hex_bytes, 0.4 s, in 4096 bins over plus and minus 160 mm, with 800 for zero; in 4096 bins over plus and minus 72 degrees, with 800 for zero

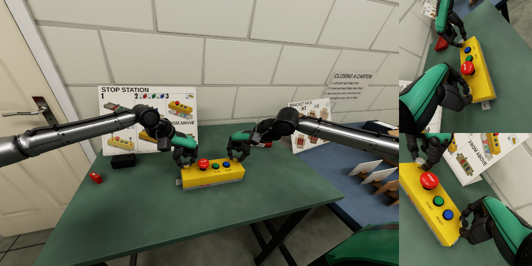R 157 340 379, 1 100 0, -61 1 79, 4, tips 12 33 123, 24 60 125, 6 43 69, -10 41 61, -21 39 55. L -29 341 336, -1 100 0, -89 -1 -46, 6, tips 14 -32 124, 15 -62 125, 7 -44 67, -10 -40 59, -21 -40 53. Base. Camera 1298, 3 53 85, 100 -5 0

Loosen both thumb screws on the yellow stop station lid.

80080B7FF7F97F738FFFF82D7C581A7F683181C8008017C680280C7D97F780E7E380580480C7FB809396FFF80B81680E8007D48108017FF7DF7FB7EF7E57FD7F87F0800800800
